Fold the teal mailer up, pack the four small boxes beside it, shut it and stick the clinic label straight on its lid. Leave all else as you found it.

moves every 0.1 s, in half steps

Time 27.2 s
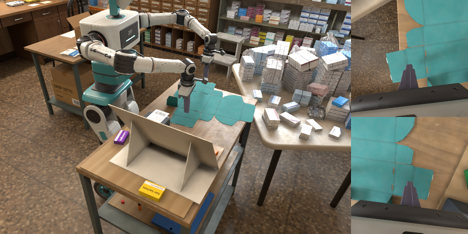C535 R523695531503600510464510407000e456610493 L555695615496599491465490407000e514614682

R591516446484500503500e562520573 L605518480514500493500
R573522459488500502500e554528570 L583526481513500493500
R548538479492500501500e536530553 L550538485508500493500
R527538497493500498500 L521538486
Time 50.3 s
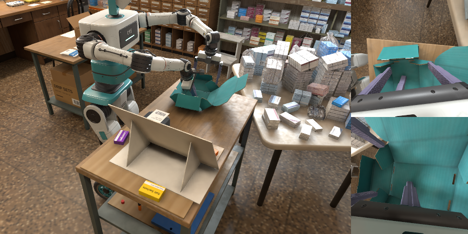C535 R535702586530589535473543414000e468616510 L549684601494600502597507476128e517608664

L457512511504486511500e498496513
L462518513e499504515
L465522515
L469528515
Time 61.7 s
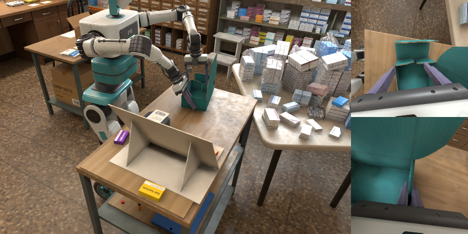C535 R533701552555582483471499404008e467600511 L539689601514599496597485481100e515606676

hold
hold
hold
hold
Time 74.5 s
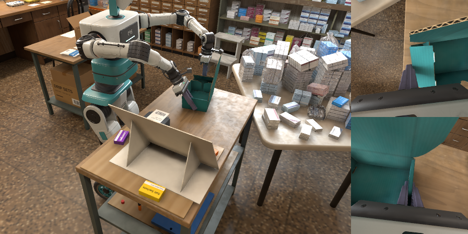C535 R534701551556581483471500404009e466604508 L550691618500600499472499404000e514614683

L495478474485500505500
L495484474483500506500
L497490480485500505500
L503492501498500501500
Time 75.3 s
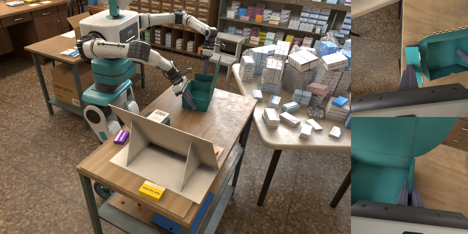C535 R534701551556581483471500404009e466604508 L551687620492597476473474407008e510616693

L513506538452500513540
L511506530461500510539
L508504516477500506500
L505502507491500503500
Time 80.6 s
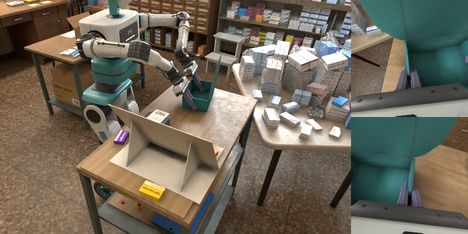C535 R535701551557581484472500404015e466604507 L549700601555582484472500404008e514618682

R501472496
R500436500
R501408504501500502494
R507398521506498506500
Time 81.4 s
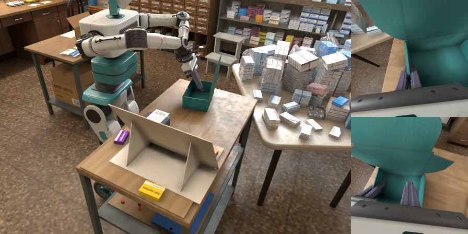C535 R541675567542591503475514404000e465594511 L549700601555582484472500404008e514618682

R544510624539490533500
R539512609536492530500
R533516594531494527500
R526528574521494518500
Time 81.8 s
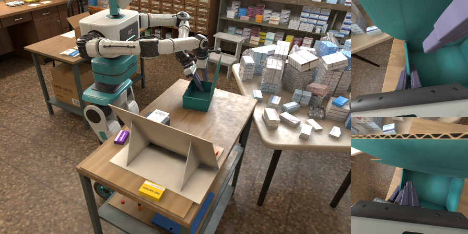C535 R550677591518594530475534409000e475608529 L549700601555582484472500404008e514618682

R517542547511498507500
R510540522
R506520506
hold
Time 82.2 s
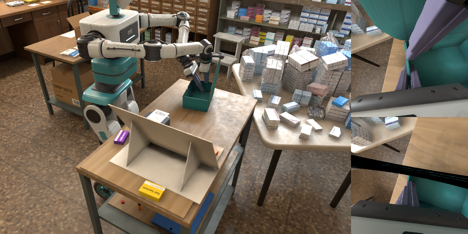C535 R552684598515593535475537411000e477615538 L549700601555582484472500404008e514618682

hold
hold
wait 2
R498498501
R496496501
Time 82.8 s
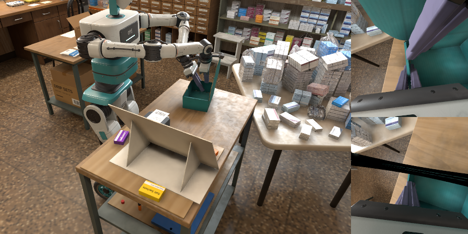C535 R552684598515593534475537411000e477615537 L549700601555582484472500404008e514618682

hold
hold
hold
R499510503 L502504499500500500504
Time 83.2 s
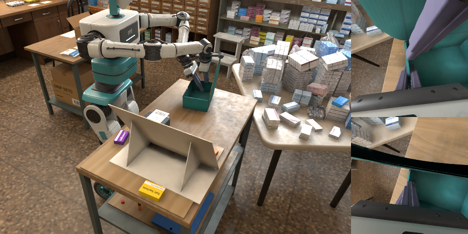C535 R552683598515593534475537411000e477614537 L549700601555582484472500404008e514618682

R499522504 L502506499
R499528503 L500512500502500499500
R500532500 L500520500
R499542498 L500526500504500499500
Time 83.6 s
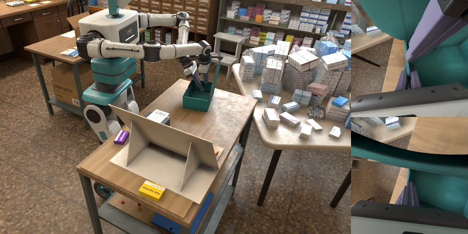C535 R551685599517592536475539411000e477616537 L549700601555582485472501404008e514618682

R499550496 L500532500
R499554496 L500534500
R499556496495498504500 L500536500506500498504
R499552496
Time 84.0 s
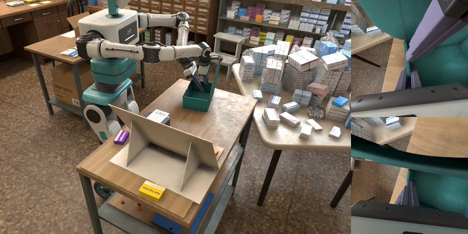C535 R551686599517591537475541412000e477617536 L549701601556582485471502404009e514619681

hold
hold
hold
hold
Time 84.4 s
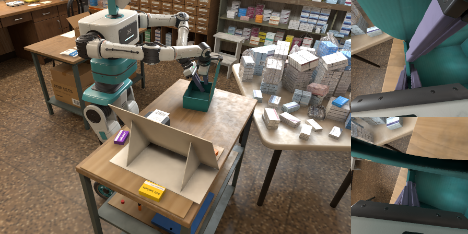C535 R551686599517591538475541412000e477618535 L549701601556582485471502404009e514619681

hold
hold
hold
R504516494 L500516500501498502500
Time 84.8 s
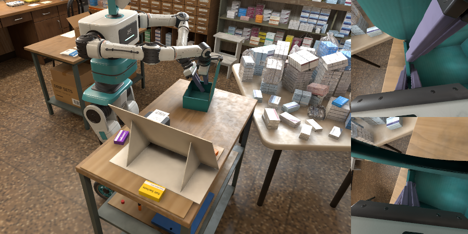C535 R551686599516592537475540412000e477617536 L549701601556582485472501404009e514619682

R508484493 L499504498497498503500
R507468489 L499502498
R500462487497504499510
R489462476500514500508
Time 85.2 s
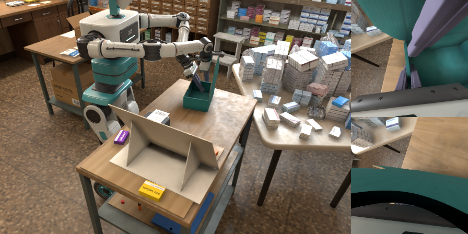C535 R551679596516592535473538412000e477614535 L549701601555582484472500404009e514619682

R483464459503530501519e485458435
R479472446506550504500e474450420 L500502500
R472480440508564506521e467452418
R470486439511568507500
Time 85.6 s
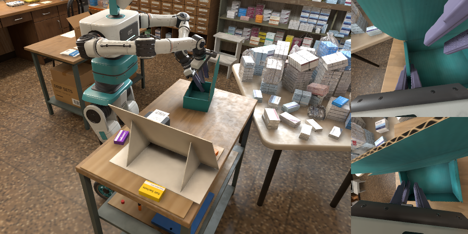C535 R546673584527591530440541431031e471603519 L549701601555582484472500404009e514619682

R470486439511570507513
R470486439509570507500
R470486439509570507513
R472486438509572507500
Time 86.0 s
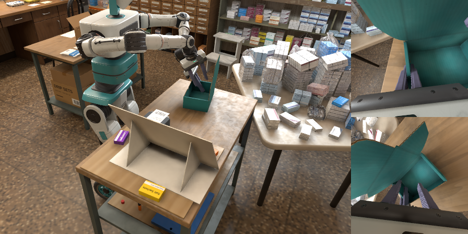C535 R540670570537591520412541475057e463594507 L549701601555582484472500404009e514619682

R472486438509572507512
R474486439509572507500e471460485
R478486438511572507507e473462488
R485484435513570502500
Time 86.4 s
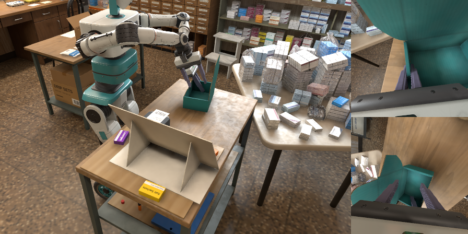C535 R534666557540591506411537528076e456585503 L549701601555582484472500404009e514619682

R491486433516568497500
R499486432520566491500
R505484430523566486500
R509484431524564483500
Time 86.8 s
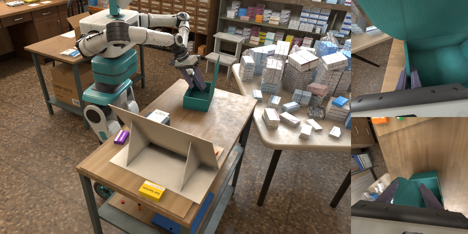C535 R534663541549587498440535572076e448582497 L549701601555582484472500404009e514619682

R513486430524564483500e471494478
R515486429524566483500
R516484431524566483500
R515486429524566483500
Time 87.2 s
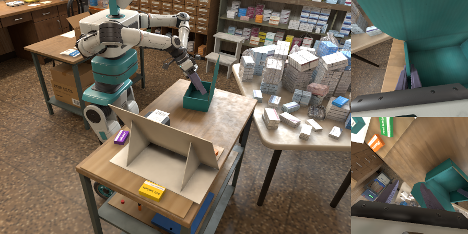C535 R538659526556582487487524596076e443582492 L549701601555582484472500404009e514619682

R517486428523564481500
R518490432523564481500e496504495
R520496436524564483500e507504502
R530514436518554485500
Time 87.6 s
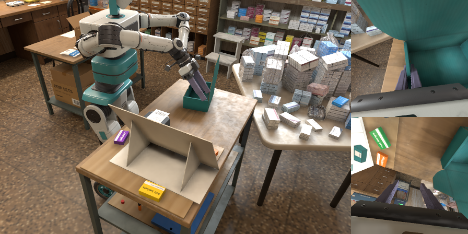C535 R542658511557577473536506593076e442583490 L549701601555582484472500404009e514619682

R545536435513538489500 L500500500
R558568443507520495500 L500498500
R568588453 L500492500
R566588464499500498500 L502482499
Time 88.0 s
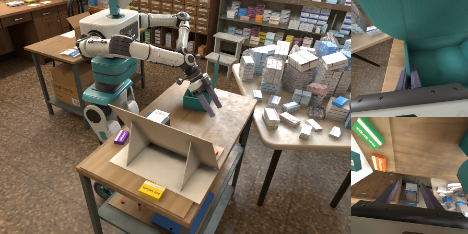C535 R555673499556577469548500587076e451594493 L549700601555582484472500404009e514618682

R558576471e540572516 L499474498
R539554480 L500476500
R524532489 L500486500
R512512498 L500492500
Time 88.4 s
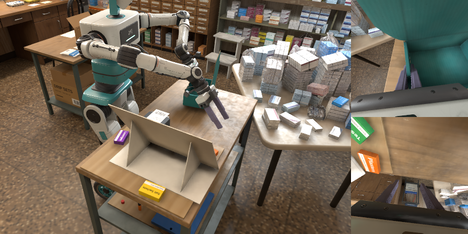C535 R563684495556577469548500588076e457605496 L549696601555582484472500404009e514616683

R504504501
hold
R500500500
B500500499
B500500489
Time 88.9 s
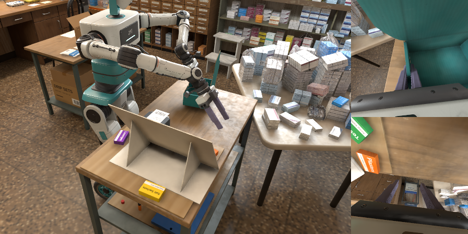C535 R562684494556576469548500588076e457605496 L549695601555582484472500404009e514616683

B500500472
R499500496 L499500496 B500500456
R496500495 B500500448
B500500449
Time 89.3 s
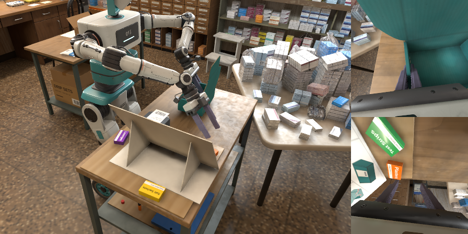C535 R545684474552576462560500580076e443605490 L547696581552582477459500409009e522616670

L500498500 B500500459
B500500476
R503500503
R504500505 L501500504
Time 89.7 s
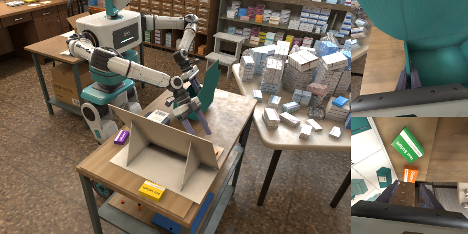C535 R537684466549576459564500577076e434605488 L545695573550582474454500411009e527616660

hold
L500500500
hold
hold
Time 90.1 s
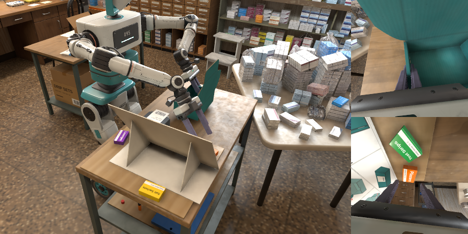C535 R537684466549576459564500577076e434605488 L545695573550582474454500411009e527616660

hold
R503506497 L500510500500500500508
R505514490500502500497 L500522500
R511528483 L500526500
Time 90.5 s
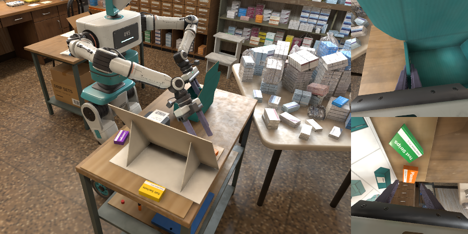C535 R538686465549577458565500576076e435606489 L545698573551582474454501411009e527617660

R516538479 L500524500500500500519
R519546481500500500497 L500516500
R517544483
R513534489500500500497
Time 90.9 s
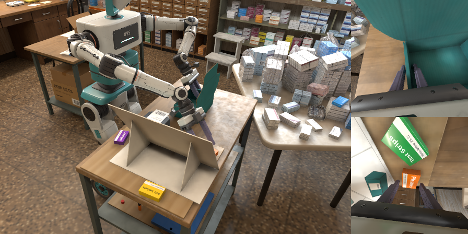C535 R542695461548577458565500576067e439614492 L545701573551582474454501411028e527619659

R508520493 L498502501
R504508499499500498497 L498492501
L498476501
R499500498500500500497 L500450500
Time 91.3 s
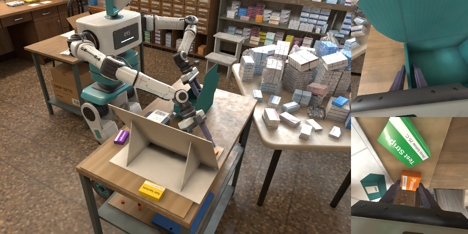C535 R542697460549577458565500576061e440616492 L545697573551582474454501411028e527618660

R499500498 L503426501
R500500500500500500497 L504404505
L508394516501500504511
R500500500500500500497 L517412543504502524500
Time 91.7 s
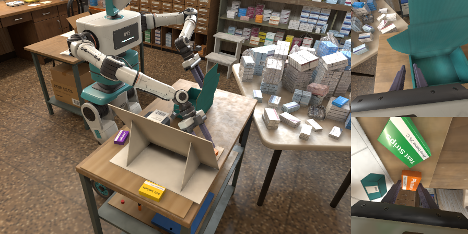C535 R542697460549577458565500576055e440616492 L547674578544586475453498412028e525605669

L528438573507504544517
R500500500500500500497 L537454591507506555500
L536464595507506557500
L530472585507506550500
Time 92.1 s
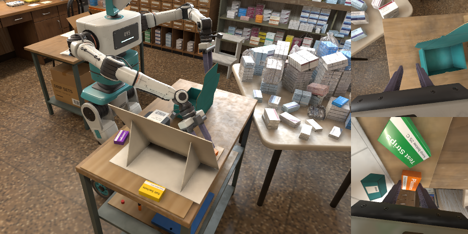C535 R542697460549577458565500576054e440617492 L554666596510597478453485413045e521604680

R500500500 L524478568506504542500
L517486547506504530500
L510492528504502518500
L505496513
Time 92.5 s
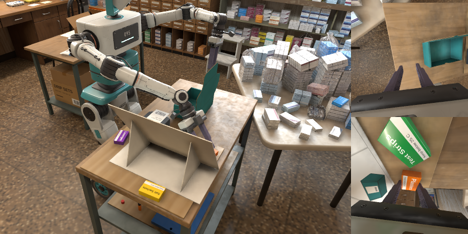C535 R542697460549577458565500576054e440616492 L557663605490598481455478413045e522605680

hold
hold
L500500500
hold
R497494503
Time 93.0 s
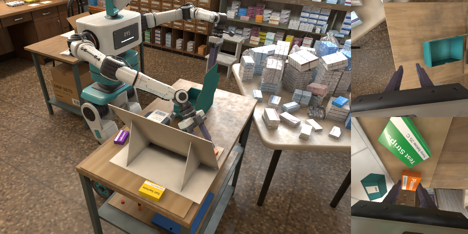C535 R542697460549577458565500576054e440616492 L557663605490598481455479413045e522605680

R490486508
R480468516
R468448528
R455428539e457434475
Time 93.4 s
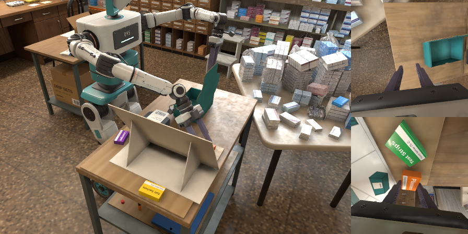C535 R538690464549576458565500576054e435610489 L557663605490598481455479413045e522605680

R443414548
R438412558
R437422573501498502500
R436442589501496502500e462450494
